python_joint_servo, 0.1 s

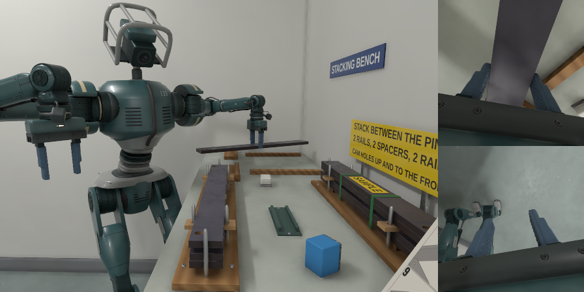R joints 88 76 -73 119 -83 103 35, 368 -339 172, 0 1 -100, 13 -99 -1, 56. L joints 96 134 -89 123 -91 97 -115, 139 543 112, 0 1 -100, 97 -24 -1, 62. Torso joints 392. Base. Camera 1097 -457 335, -77 62 -16, 63 78 -1
right.servo_j([1.536, 1.335, -1.277, 2.073, -1.445, 1.794, 0.619])
right.gripper.move(0.056)
left.servo_j([1.670, 2.336, -1.555, 2.148, -1.587, 1.685, -2.007])
left.gripper.move(0.062)
torso.move(0.392)
base.move(0.000, 0.000, 0.000)

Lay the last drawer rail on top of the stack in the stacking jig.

right.servo_j([1.535, 1.336, -1.277, 2.074, -1.445, 1.793, 0.617])
left.servo_j([1.660, 2.340, -1.525, 2.220, -1.554, 1.700, -2.093])
left.gripper.move(0.052)
